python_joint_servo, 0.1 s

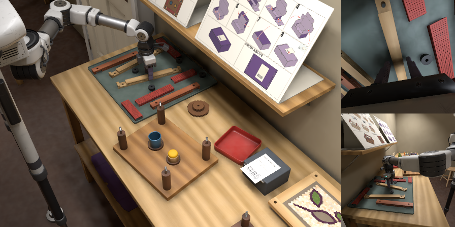R joints -55 89 99 106 93 82 -39, 724 14 836, 0 0 -100, -23 -97 0, 44. Torso joints 642. Base. Camera 49 -1279 2018, 37 61 -70, 83 -55 -4
arm.servo_j([-0.953, 1.557, 1.723, 1.858, 1.629, 1.427, -0.676])
arm.gripper.move(0.044)
torso.move(0.642)
base.move(0.000, 0.000, 0.000)

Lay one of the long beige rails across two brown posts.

arm.servo_j([-0.951, 1.539, 1.748, 1.852, 1.654, 1.407, -0.677])
